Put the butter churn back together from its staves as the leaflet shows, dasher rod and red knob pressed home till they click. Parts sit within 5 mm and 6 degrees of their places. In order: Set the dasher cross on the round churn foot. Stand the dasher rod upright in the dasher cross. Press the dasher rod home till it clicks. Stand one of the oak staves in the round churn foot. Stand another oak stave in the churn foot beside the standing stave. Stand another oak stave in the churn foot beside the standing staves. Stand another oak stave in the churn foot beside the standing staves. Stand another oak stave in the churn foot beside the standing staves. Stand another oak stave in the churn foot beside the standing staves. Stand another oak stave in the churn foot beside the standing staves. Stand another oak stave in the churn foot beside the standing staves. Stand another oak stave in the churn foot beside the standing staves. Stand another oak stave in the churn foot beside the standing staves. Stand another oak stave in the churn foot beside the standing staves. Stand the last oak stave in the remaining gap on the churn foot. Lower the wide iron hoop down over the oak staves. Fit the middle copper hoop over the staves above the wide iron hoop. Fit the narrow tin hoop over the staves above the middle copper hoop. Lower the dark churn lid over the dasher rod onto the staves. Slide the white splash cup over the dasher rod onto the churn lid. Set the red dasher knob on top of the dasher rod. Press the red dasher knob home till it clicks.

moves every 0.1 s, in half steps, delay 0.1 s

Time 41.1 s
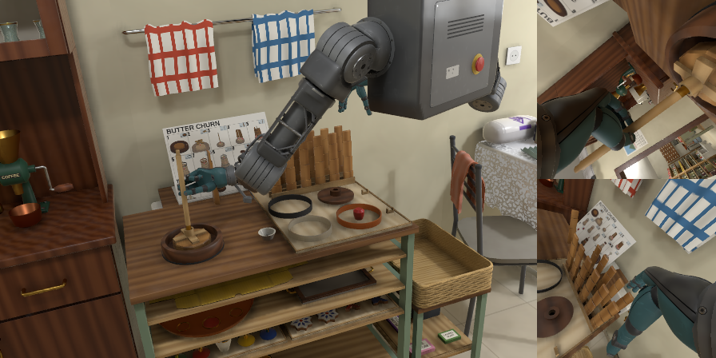C523 R569616667500600500424500565096t515488623i521606624m504606625r487607622e669599629 L426642572433500425575500433010t516467624i523441625m506443625r489457556e488605510

Lt500486496i499506498m500509496
L500498500t500495499i500502500m500503499
Lt500501500i500499500m500499500
Lt500503500i500497500m500497500
Lt500504500i500495500m500495500
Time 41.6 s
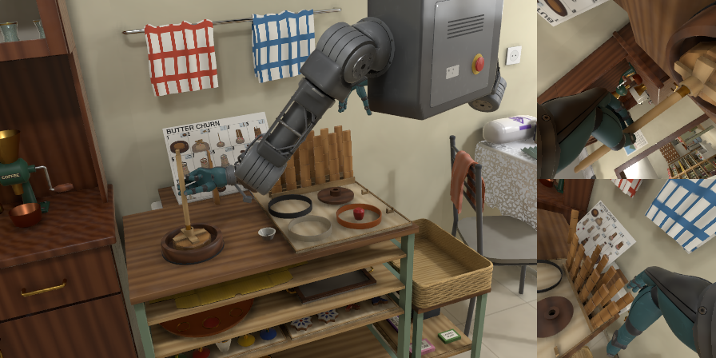C523 R569616667500600500424500565096t515488623i521606624m504606625r487607622e669599629 L426641572433500425575500433012t516469625i523441625m506442626r489457556e488605510

L501500502t500516500i500483500m500481500r500502504
L510500513t500513500i500485500m500484500r500501505
L523502527t499508500r501501505
L535502539r501501505
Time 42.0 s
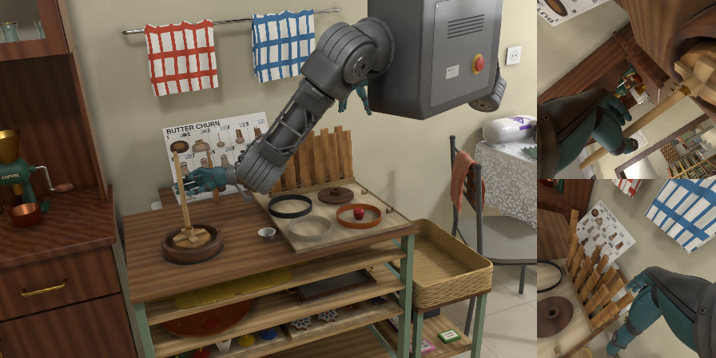C523 R569616667500600500424500565096t515488623i521606624m504606625r487607622e669599629 L426641573434500425575500434040t516482625i523426625m506426626r489458559e488605511

L539500544r500501505
L536498541r500501504
L530500533
L517500519
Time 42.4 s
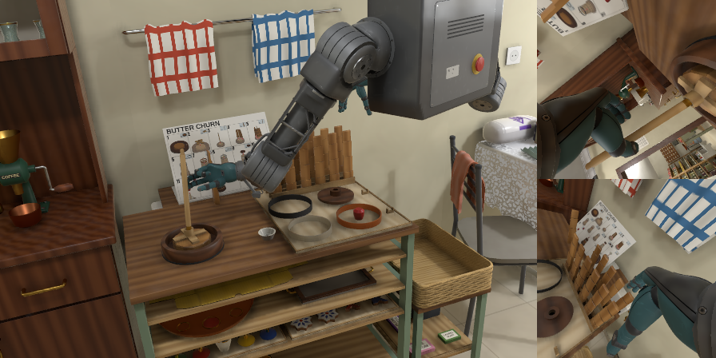C523 R569616667500600500424500565096t515488623i521606624m504606625r487607622e669599629 L433641581434500425575500434045t515483625i523423625m506423625r490459565e492607518

hold
hold
L500500500
hold
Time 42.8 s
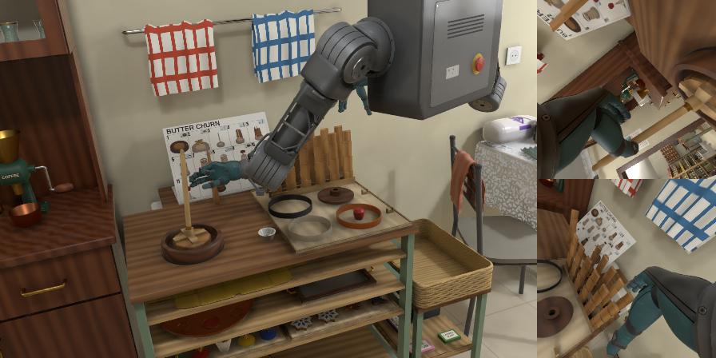C523 R569616667500600500424500565096t515488623i521606624m504606625r487607622e669599629 L436641583434500425575500434045t515483625i523423625m506423625r490460566e493607520

Lt505498500i501496500m500499500
Lt528485498i502480499m500488502r500501507
Lt548463486i502459491m500466501r498492533
Lt547443469i502445476m499444491r495450553
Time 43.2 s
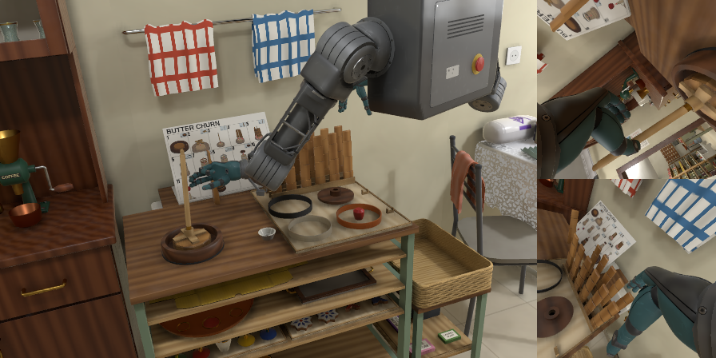C523 R569616667500600500424500565096t515488623i521606624m504606625r487607622e669599629 L436642583434500425575500434046t525479625i524416626m506420626r490460568e493607520

Lt519436457i501457474m498447482r492407529
Lt491447462i500480485m498467482r494407494
Lt484470478i500492492m499485488r498446476
Lt489490494m500490491
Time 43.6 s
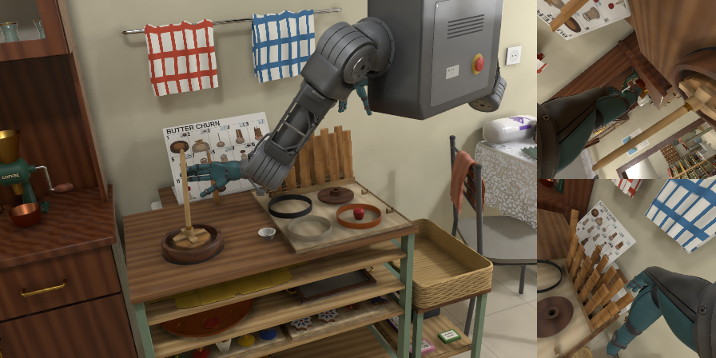C523 R569616667500600500424500565096t515488623i521606624m504606625r487607622e669599629 L436642583434500425575500434034t568407581i526360600m504357612r482373613e493607520

Lt494497500m500493493
L497494499508500499500r501501500
L491482495521498493500r500497496
L483470492537496486500m500501500
